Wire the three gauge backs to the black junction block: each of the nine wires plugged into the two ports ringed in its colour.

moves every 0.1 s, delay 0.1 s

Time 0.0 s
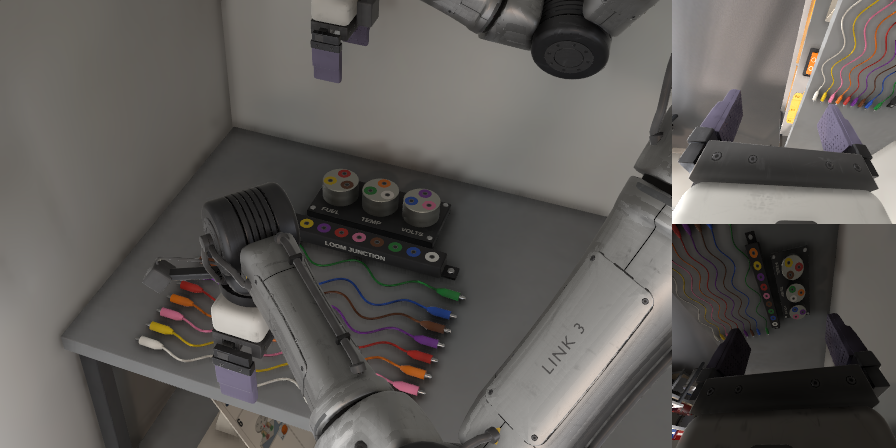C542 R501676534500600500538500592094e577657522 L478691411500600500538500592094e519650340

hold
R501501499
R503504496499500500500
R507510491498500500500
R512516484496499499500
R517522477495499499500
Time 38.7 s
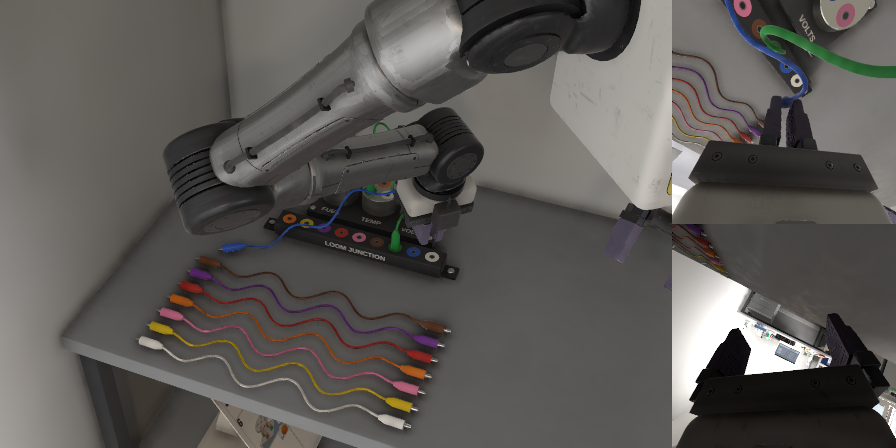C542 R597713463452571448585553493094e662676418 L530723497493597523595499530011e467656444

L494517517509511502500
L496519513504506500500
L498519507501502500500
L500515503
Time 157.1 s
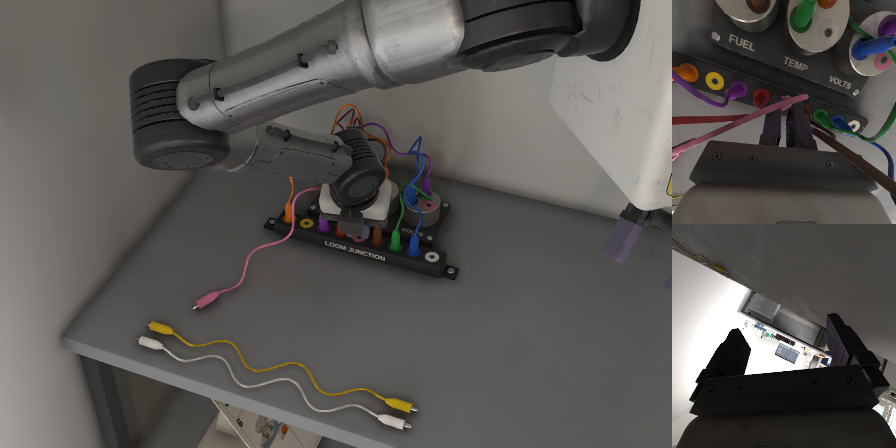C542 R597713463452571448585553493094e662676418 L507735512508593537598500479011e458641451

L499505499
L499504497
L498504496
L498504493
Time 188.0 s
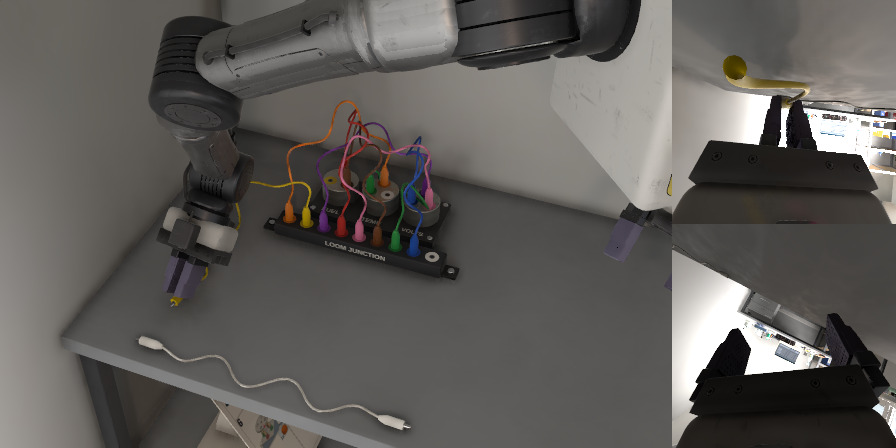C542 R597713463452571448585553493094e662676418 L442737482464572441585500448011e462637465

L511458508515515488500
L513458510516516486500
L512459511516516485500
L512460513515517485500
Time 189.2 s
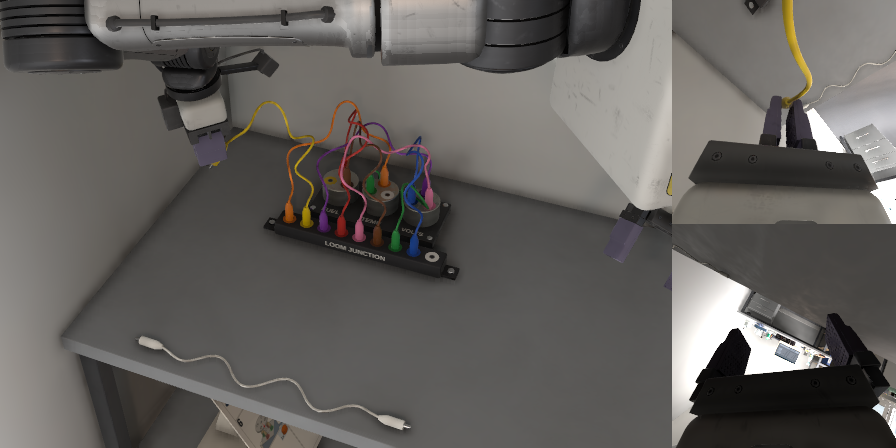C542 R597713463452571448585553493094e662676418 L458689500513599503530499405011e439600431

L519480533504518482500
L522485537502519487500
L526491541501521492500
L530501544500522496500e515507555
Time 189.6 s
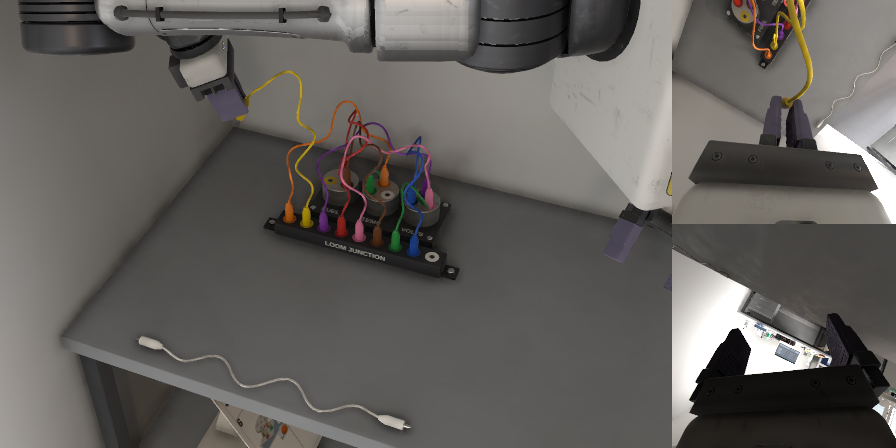C542 R597713463452571448585553493094e662676418 L466682515535594501503500400011e441601440

L532511544500522499500e520510558
L532522540500521500500e525516556
L531532534500518500500e528522550
L529540528500513500500e530526542
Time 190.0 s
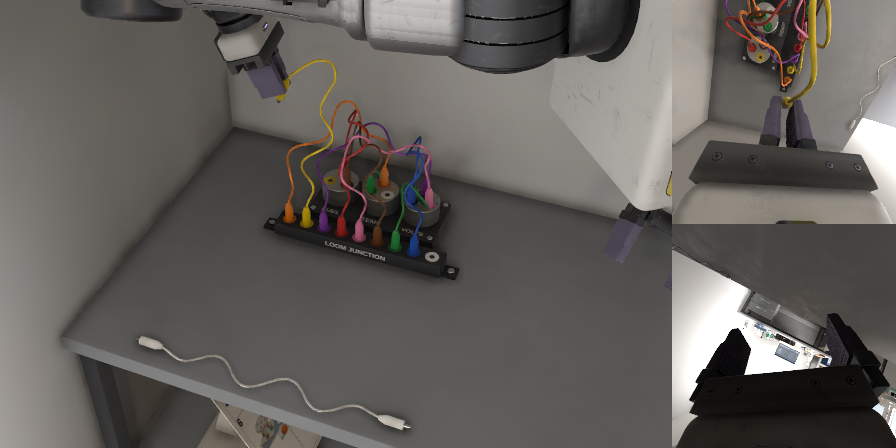C542 R597713463452571448585552493094e662676418 L480688532536593489472500404011e449606463

L526546521501508501500e529530534
L524550514e528532526
L522553507500501500500e527534518
L519551503e526533513
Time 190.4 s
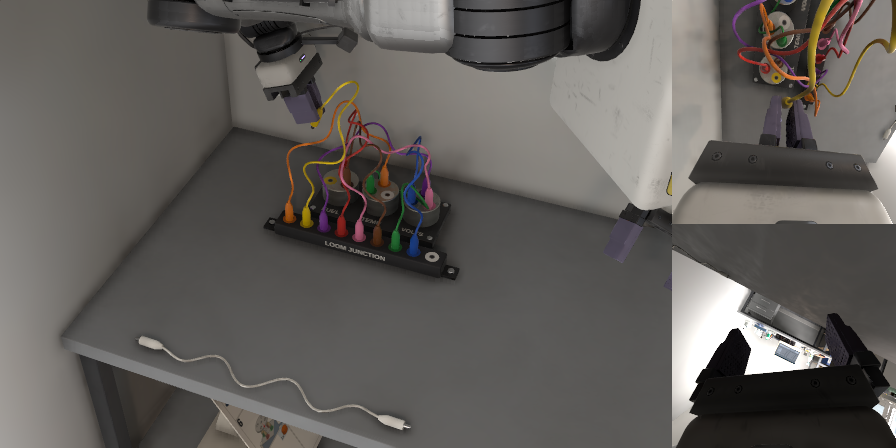C542 R597713463452571448585552493094e662676418 L491707540535593486462500408011e462618479

L515547500e524531509
L509537499e520524506
L504528499
L501517499
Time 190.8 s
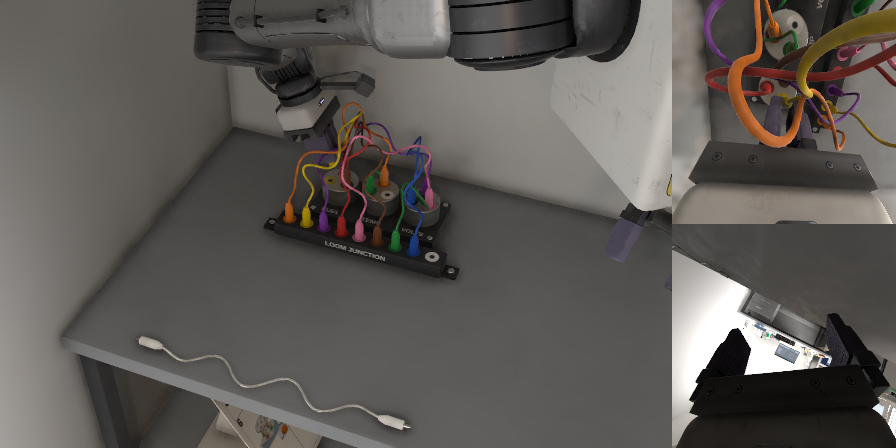C542 R597713463452571448585552493094e662676418 L497725540535592485462500408011e472631483

L500510499
L500504500
hold
hold
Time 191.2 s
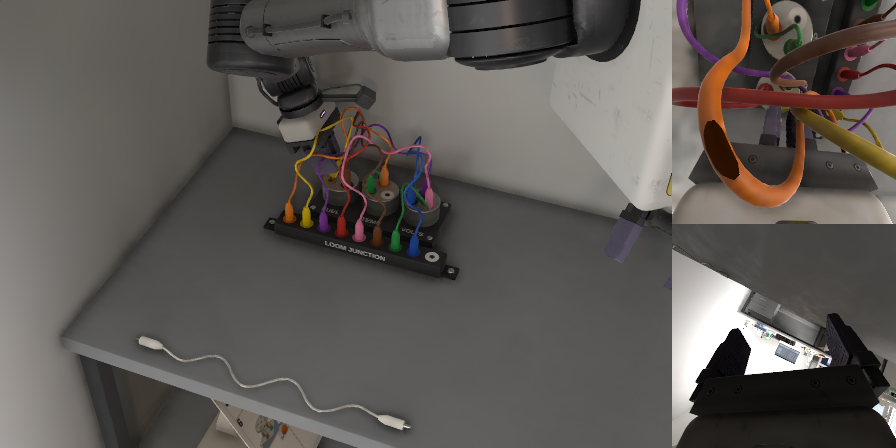C542 R597713463452571448585553493094e662676418 L497729540535593485462500408011e475635484

hold
L499502500
L498505500
L499506499
L500506499
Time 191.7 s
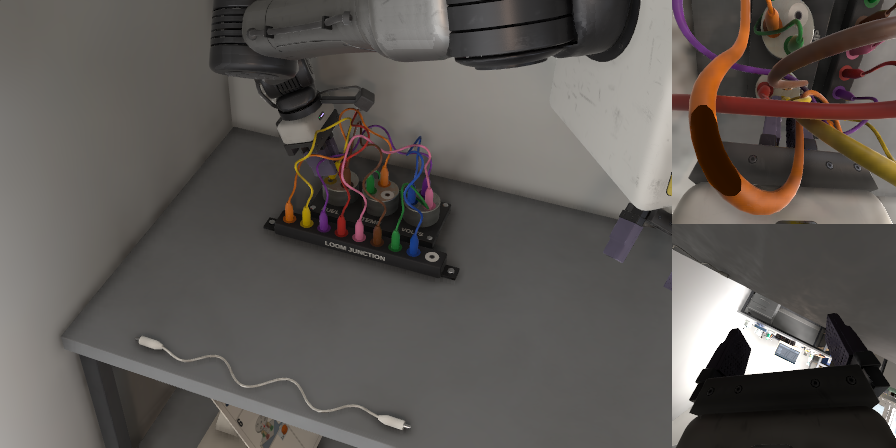C542 R597713463452571448585553493094e662676418 L496730540535593486462500407011e476635484

L499505499
L497505499500500501500
L495504500
L492504501
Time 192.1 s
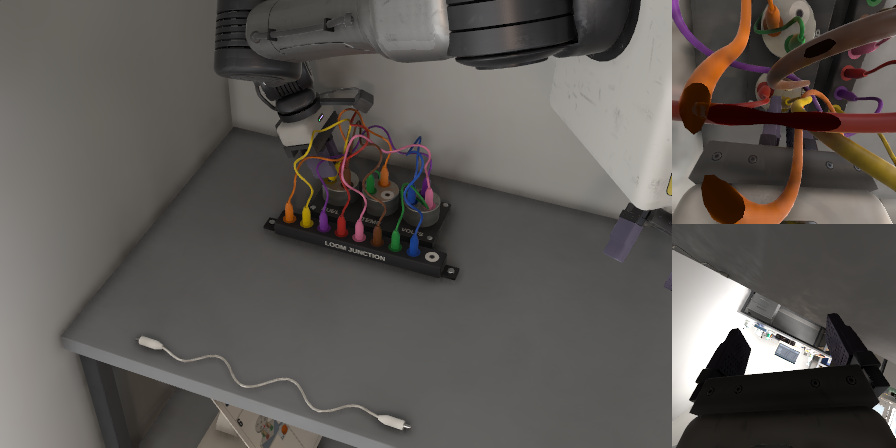C542 R597713463452571448585553493094e662676418 L496731541536592485462500407011e477637484

L490503501
L489503502
L494504500
L499505498
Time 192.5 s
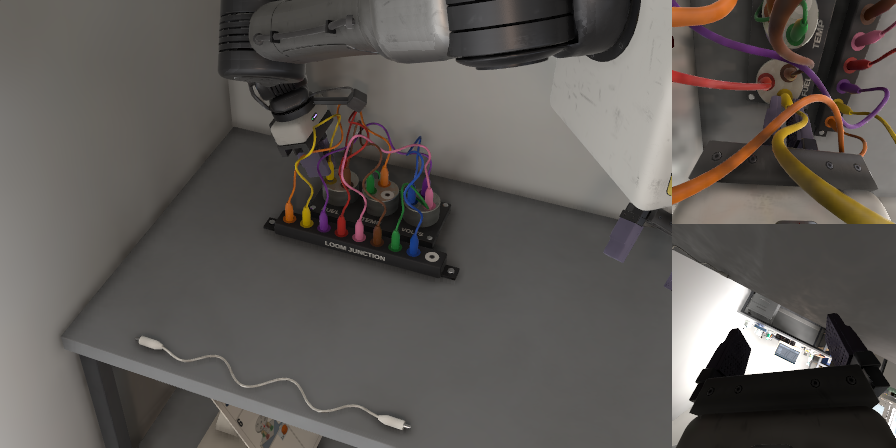C542 R597713463452571448585553493094e662676418 L494731542536592486462500407011e478637484

L501504497
L501504497
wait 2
L501507496
L501509496
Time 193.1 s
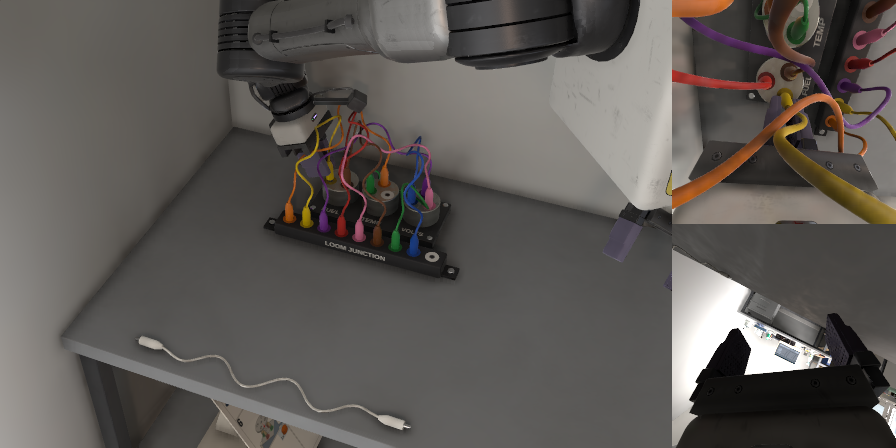C542 R597713463452571448585553493094e662676418 L494731542535593486462500407011e478637484

L502511495
L502512494
L502511494
hold
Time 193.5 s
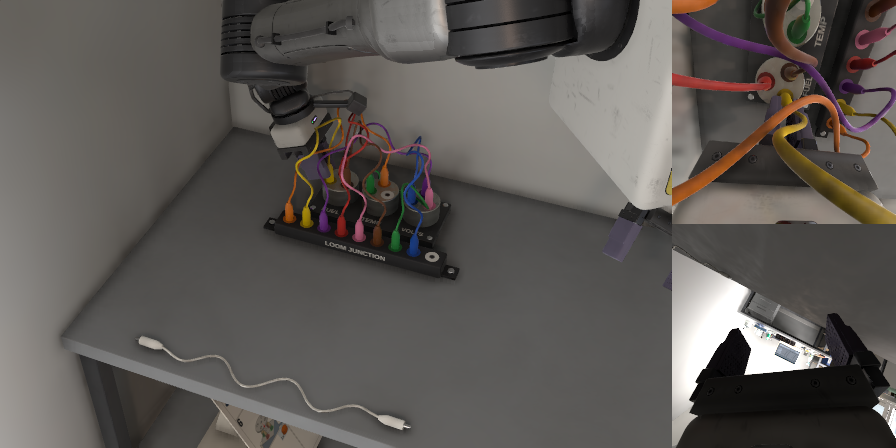C542 R597713464452571448585553493094e662676418 L494733542535593486462501407011e479638484

hold
L501505497
L501501500500500501510
L501500500500500501506
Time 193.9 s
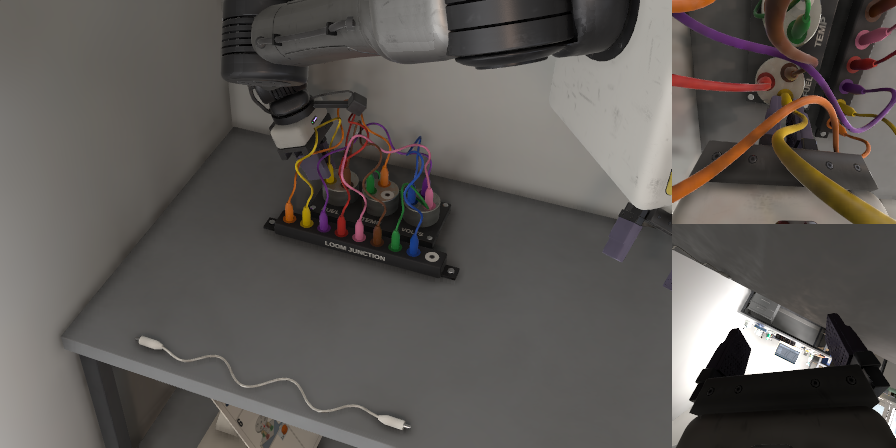C542 R597713463452571448585553493094e662676418 L494733542535592486462500407011e479639484

hold
hold
hold
L499500501
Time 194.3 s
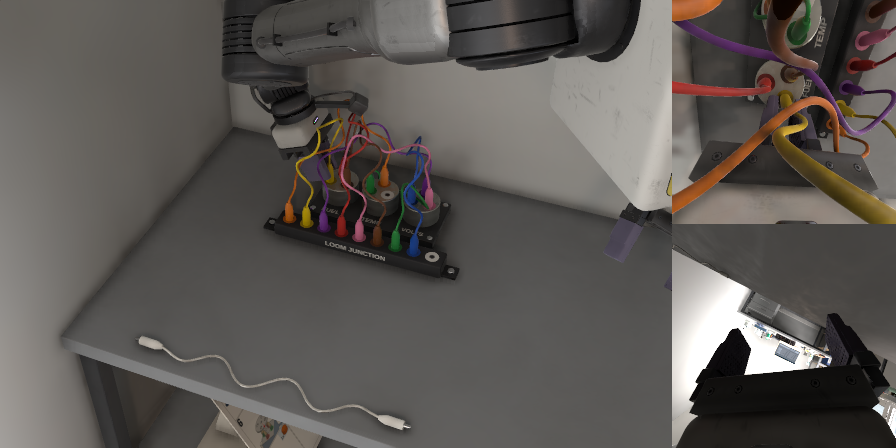C542 R597713463452571448585553493094e662676418 L494733541535593486462500407017e479638484

hold
hold
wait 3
L499496500
L497490501
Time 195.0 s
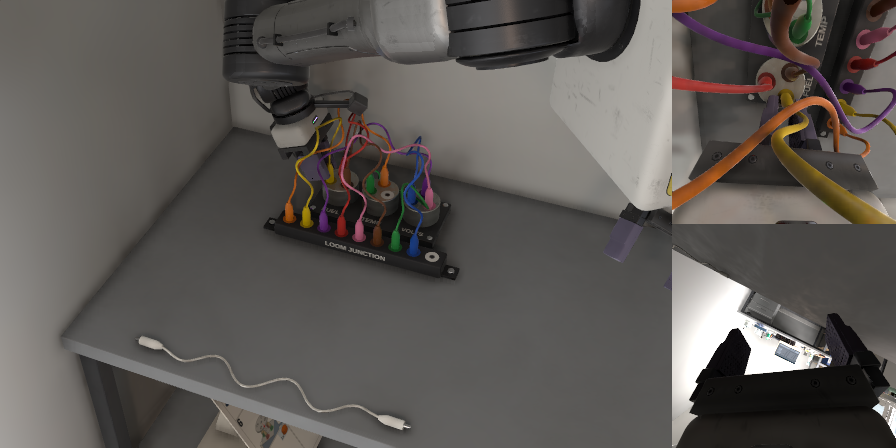C542 R597713463452571448585553493094e662676418 L494733542535593486462500407017e479638484

L492480503
L488471505e484478500
L485461506
L483455507
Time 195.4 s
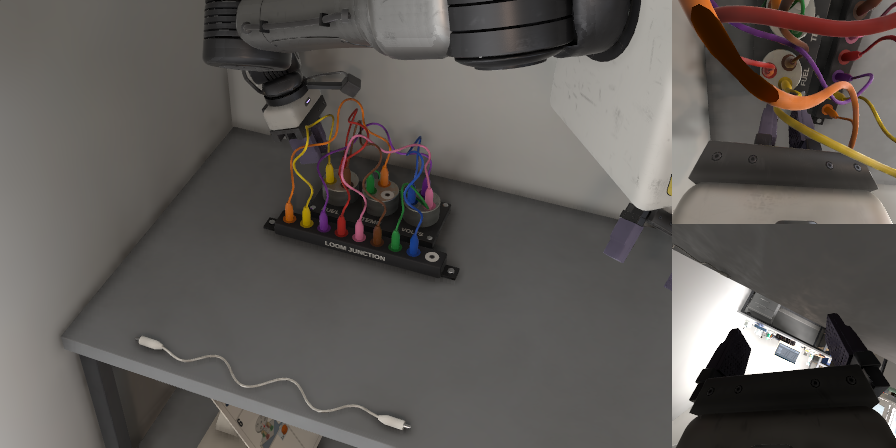C542 R597713463452571448585553493094e662676418 L490723543535593486462500407017e474633484

L481451506
L479450504500500500514e479469493
L476455495e476469486
L473464482e473474477
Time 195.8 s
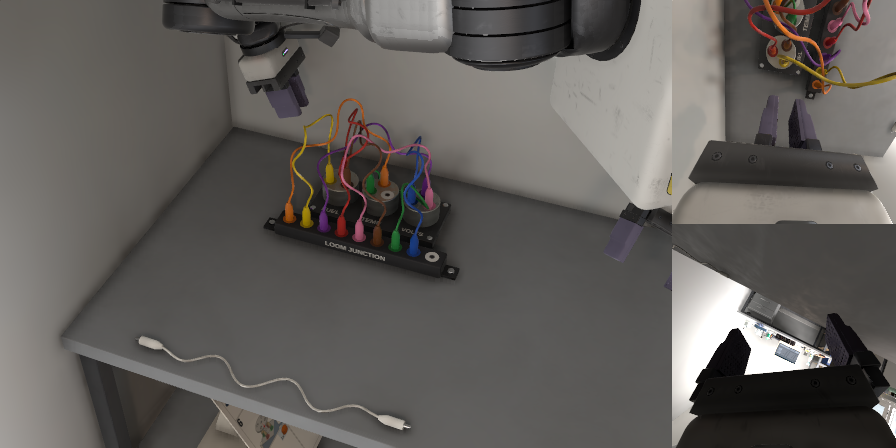C542 R597713463452571448585553493094e662676418 L482702545534593487462501407017e465620481

L470480466e471483467
L468494455e472488461
L468508448501500503500
L468517446503500509500
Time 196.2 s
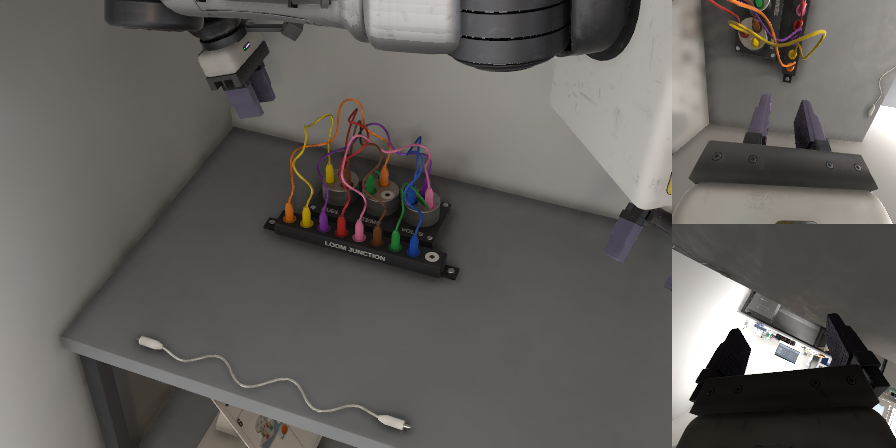C542 R597713463452571448585553493094e662676418 L469695530534593487463500407031e453611468

L469522446506500516500
L470523447508500522500
L471525448510500526500
L472526449511500527500
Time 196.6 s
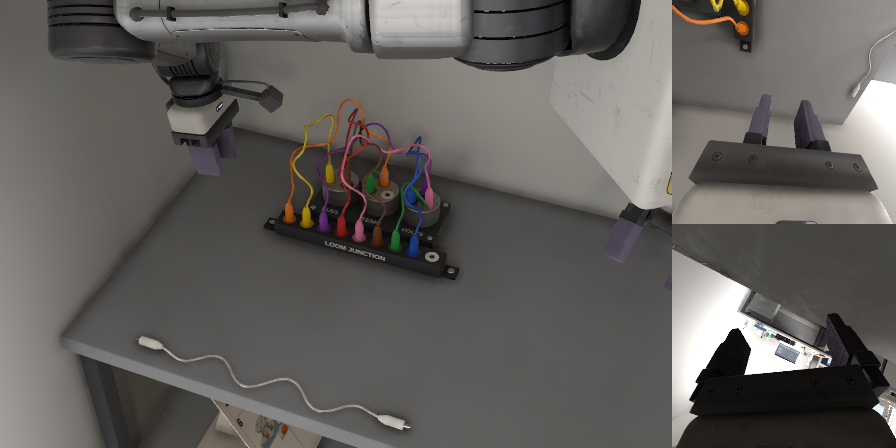C542 R597713463452571448585553493094e662676418 L456705508509600496463500407031e444608448

L474527450510500526500
L476527452510500525500
L476528454510500526500
L476529454510500526500
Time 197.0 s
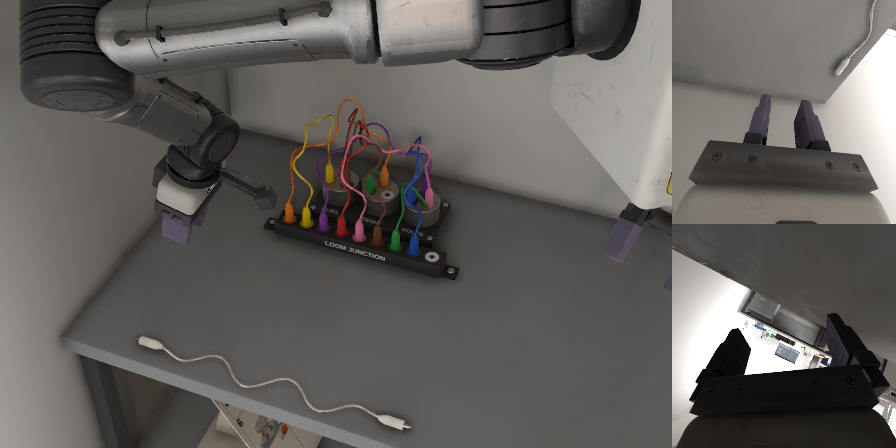C542 R597713463452571448585553493094e662676418 L445716487472595511463500407031e441609433

L476531455511500526500
L477532457511500526500
L483527466509500522500e509529502
L489520477506500516500e508523505
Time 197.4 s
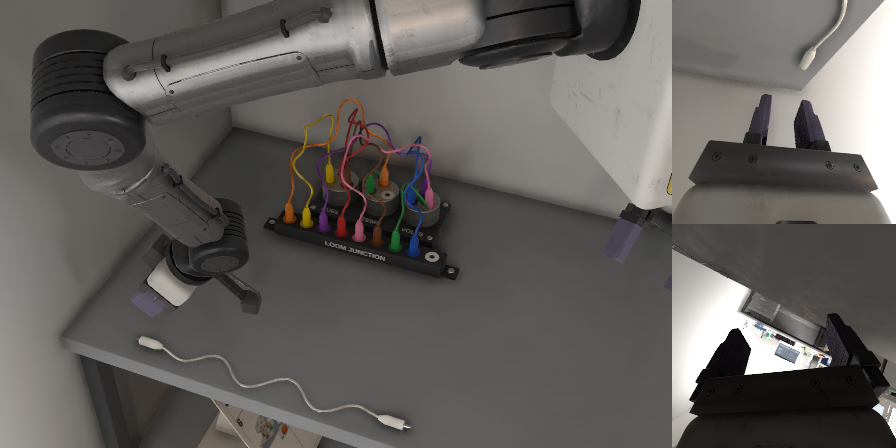C542 R597713463452571448585553493094e662676418 L435729468440576524463500407031e443619426

L493510489504500509500e505514504
hold
L498500500
hold
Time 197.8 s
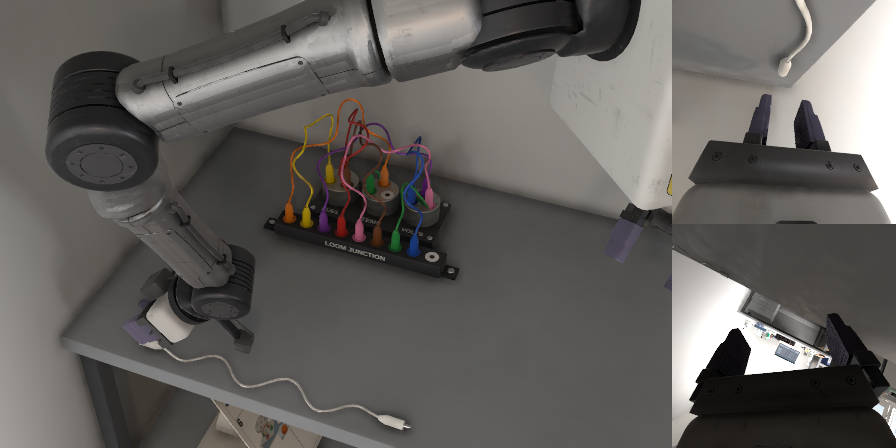C542 R597713463452571448585553493094e662676418 L433733463432568527463501407031e445626427

hold
hold
L500504501500501500493
L500508503
L500513504
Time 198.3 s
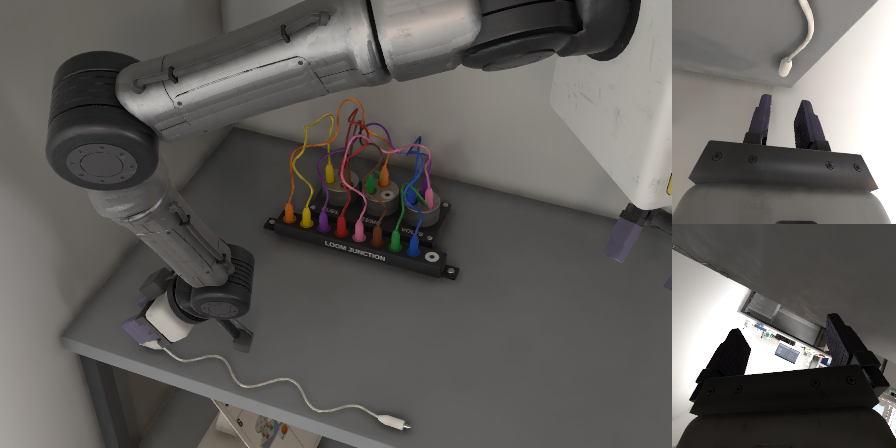C542 R597713463452571448585553493094e662676418 L432734464432568528463500407031e445626428

L500517504500501499500
L500517503
L500514502
L500510501
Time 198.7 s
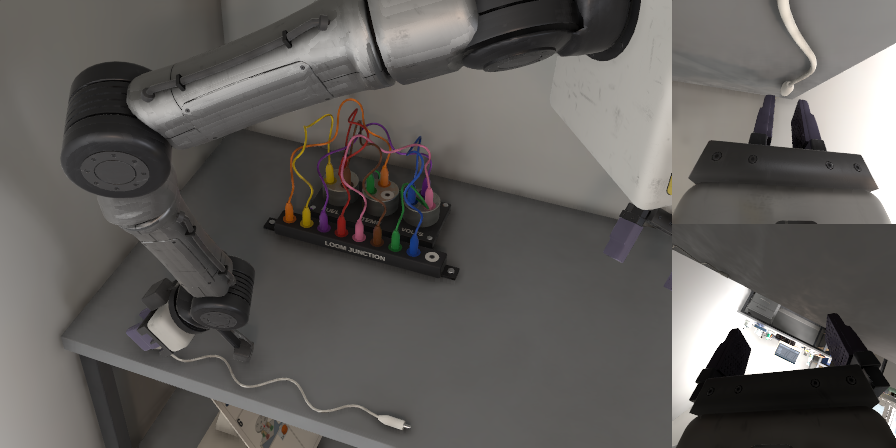C542 R597713463452571448585553493094e662676418 L432740465433569528462501408024e448631431

L500507500
hold
hold
hold
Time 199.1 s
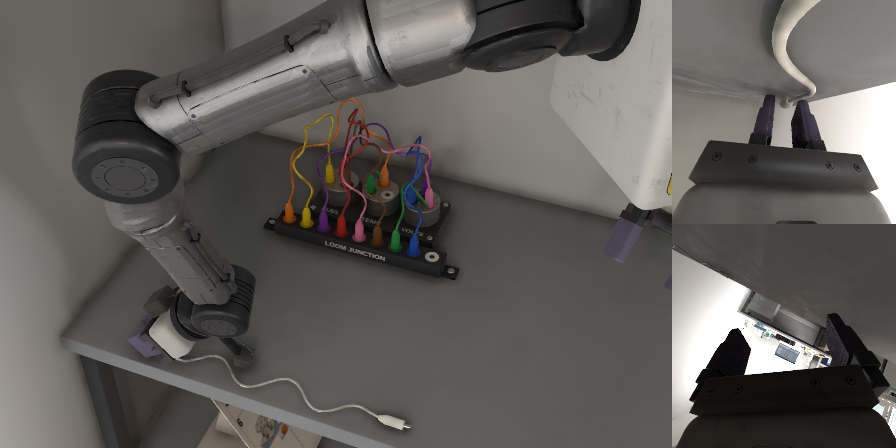C542 R597713463452571448585553493094e662676418 L432743465433569528462501408024e449633432

L500500500499500500476
hold
L500500500
hold
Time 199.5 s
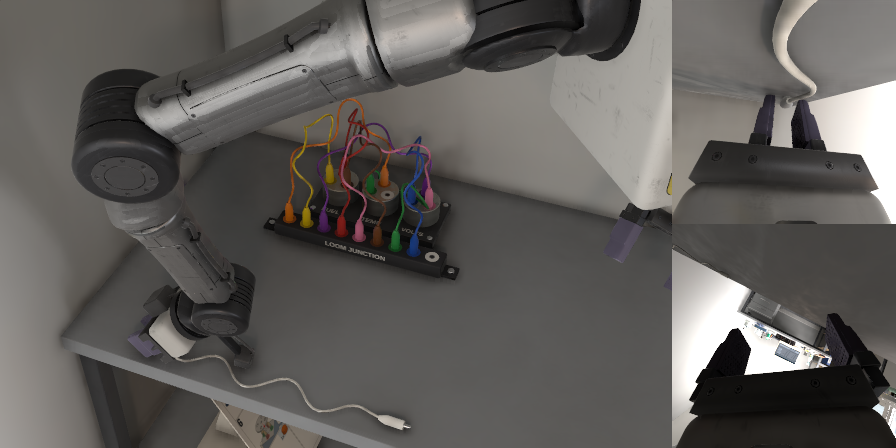C542 R597713463452571448585553493094e662676418 L432743465433569528462500408024e449633432

hold
hold
hold
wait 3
L501496500
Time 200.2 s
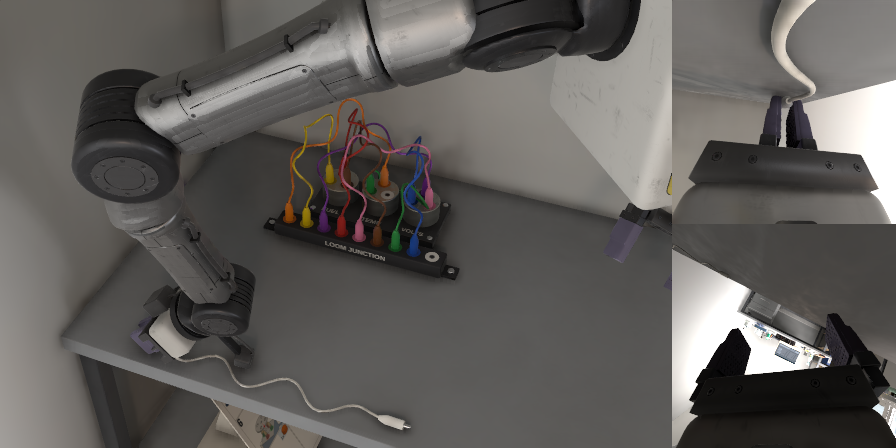C542 R597713463452571448585553493094e662676418 L432743465433569528462500408011e449633432

L503490501500499499500
L509481504499495496500
L517475506498490492500
L528473511497485487500
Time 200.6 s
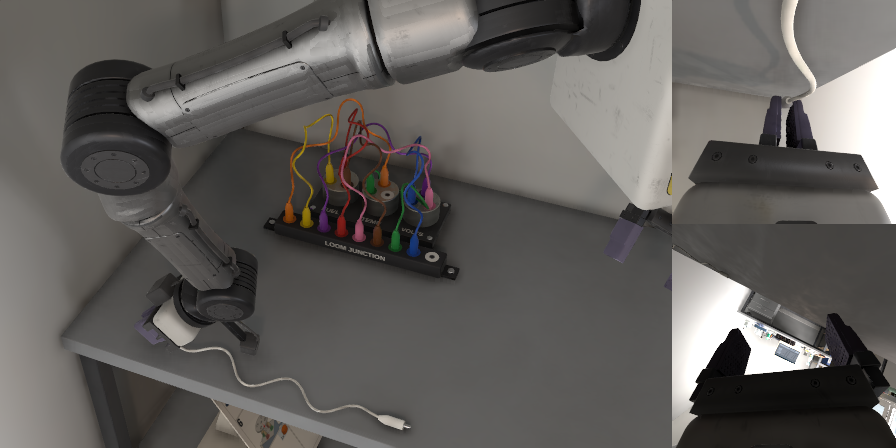C542 R597713463452571448585553493094e662676418 L435737466434572524466500406011e447630431

L537475514496482484500e493480505
L543480516497480482500e496486510
L546485516498480481500
L548489516499480481500
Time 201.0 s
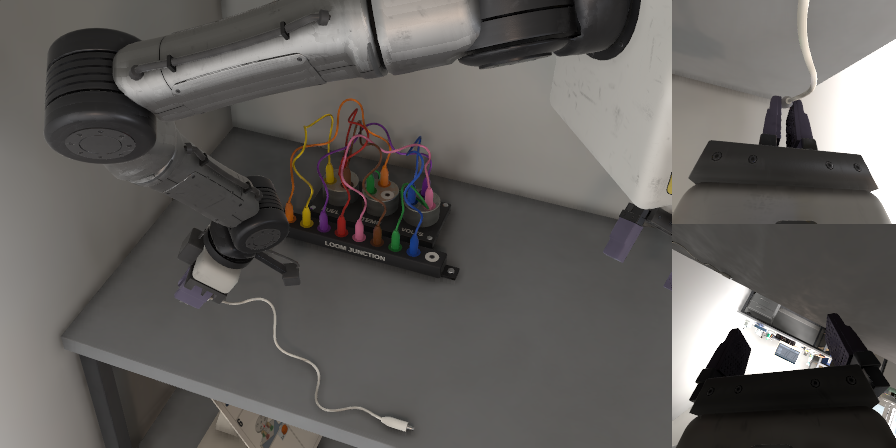C542 R597713463452571448585553493094e662676418 L451728472449586505492501400011e444622432

L548491517501480482500
L548493517502480482500
L547494516503480482500
L547495516505480482500
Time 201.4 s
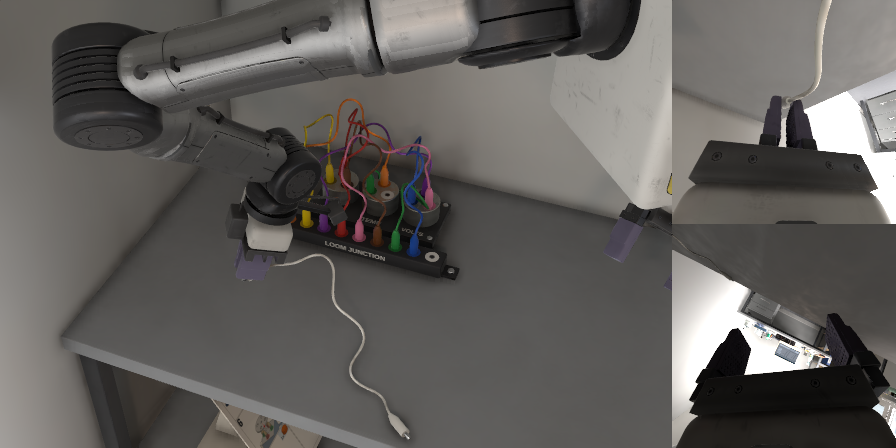C542 R597713463452571448585553493094e662676418 L471724479474596495521501402011e445622436

L547496516506480482500e503506507
L547498515508480483500e503507506
L547499515509480484500
L548500515510481484500
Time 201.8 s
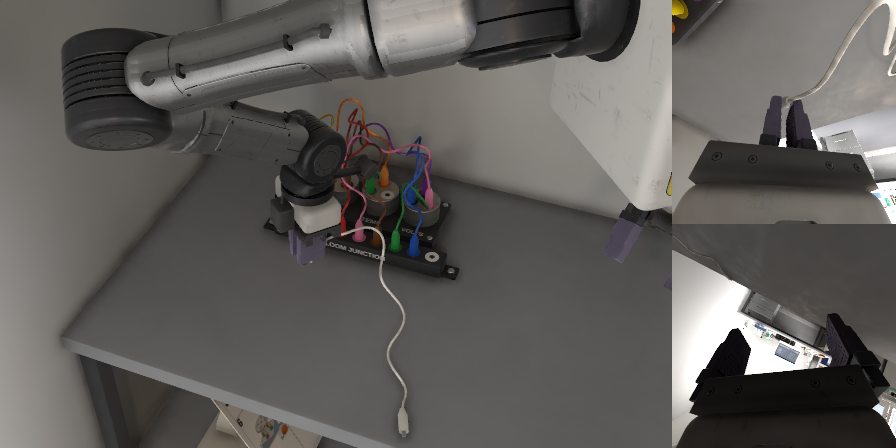C542 R597713463452571448585553493094e662676418 L491722485500600501549501413011e446625439

L547501515511481485500
L547502515511480487500
L548504516511480489500
L549507519510482491500
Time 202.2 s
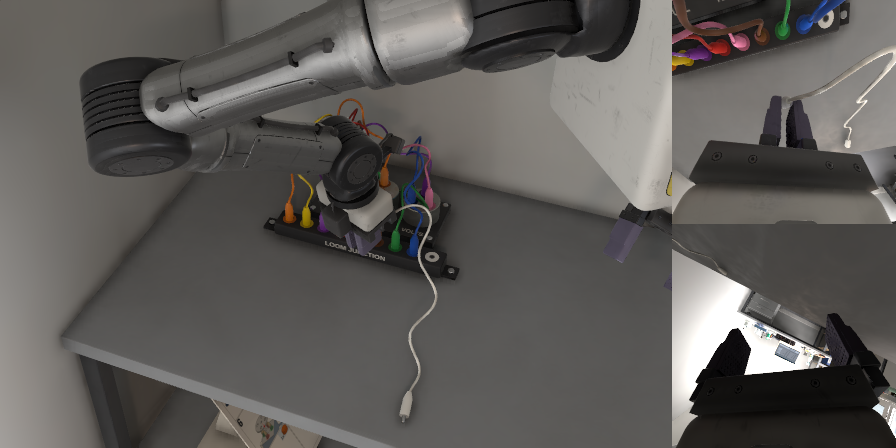C542 R597713463452571448585553493094e662676418 L511723491517597518572500431011e449633439

L549509520508484493500
L543513519505489496500e526533515
L534517517502495499500
L520518512
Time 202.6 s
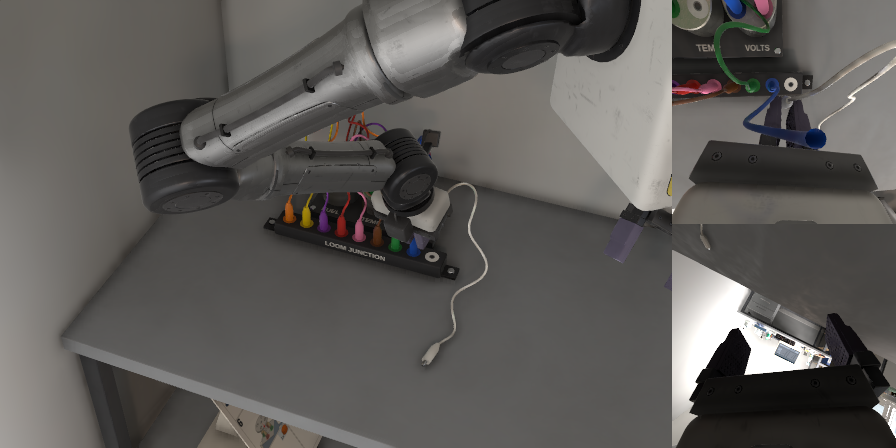C542 R597713463452571448585552493094e662676418 L530728499520593531584500446011e459647442

L509517506
L503514501500500500500
L501509500
L500504500
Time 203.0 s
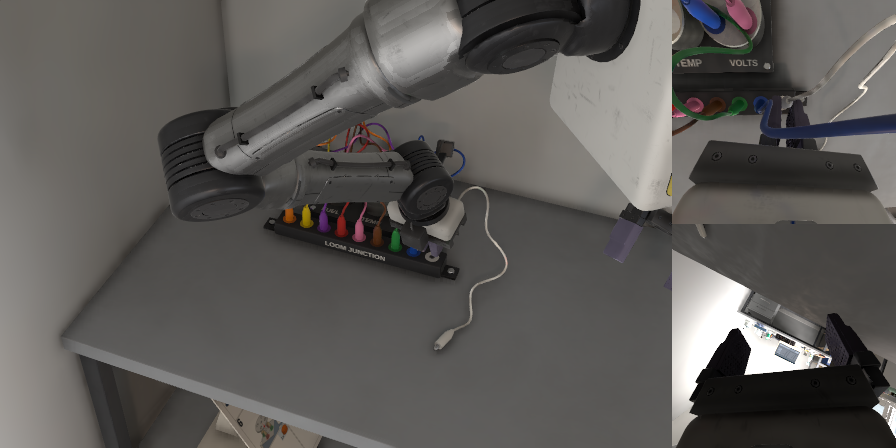C542 R597713463452571448585553493094e662676418 L535734501520593531584500446011e465653446

hold
hold
hold
hold
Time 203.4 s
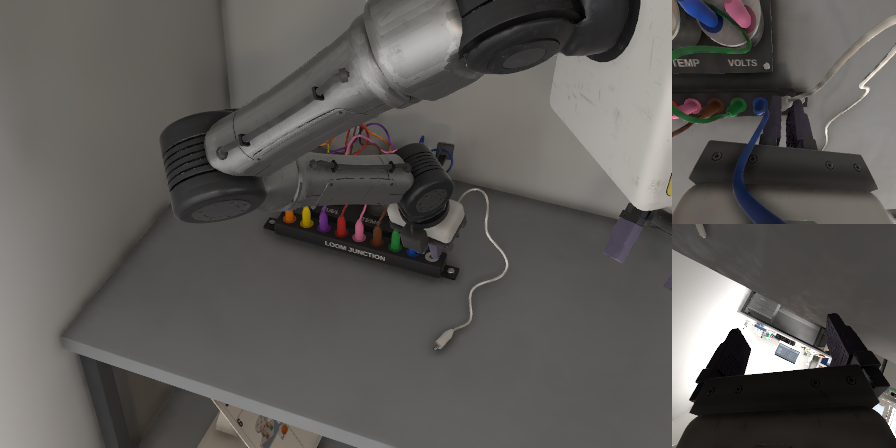C542 R597713463452571448585553493094e662676418 L534735501520593531584500446011e466654446

L499502500
L498505499
L498506498
L499505498
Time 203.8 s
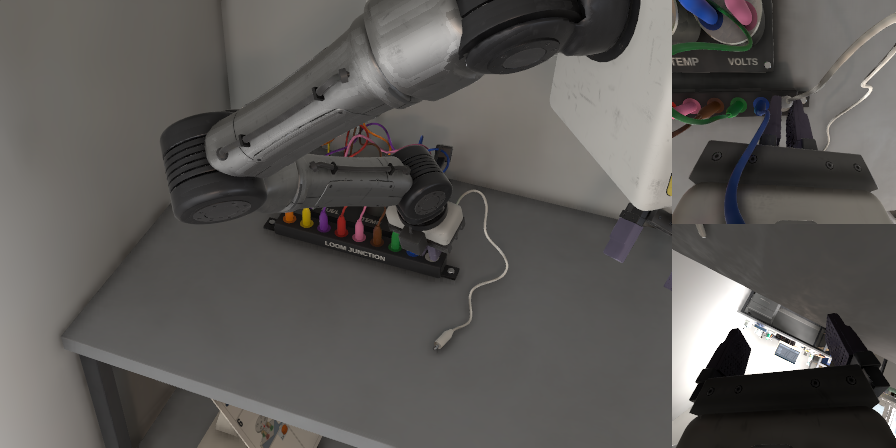C542 R597713463452571448585553493094e662676418 L534736501520593531584500446011e466654446

L498504498
L497504497
L495504494
L494504492
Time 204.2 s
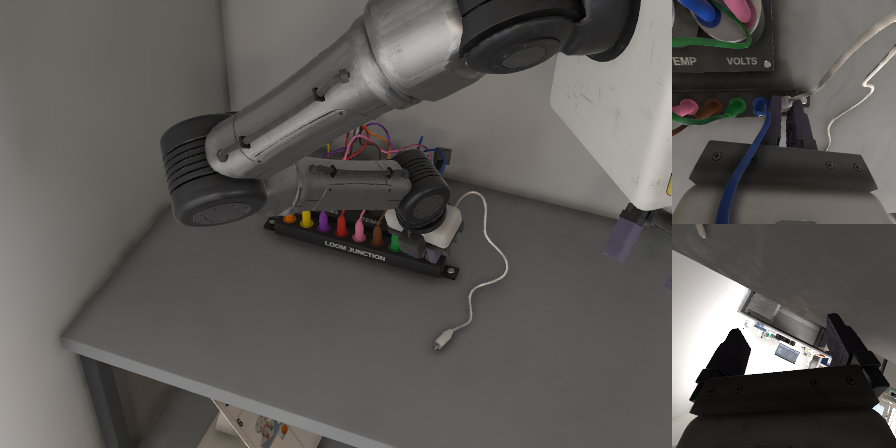C542 R597713463452571448585553493094e662676418 L534737501521592532584500446011e466654445

L493504490
L493505490
hold
L498504498
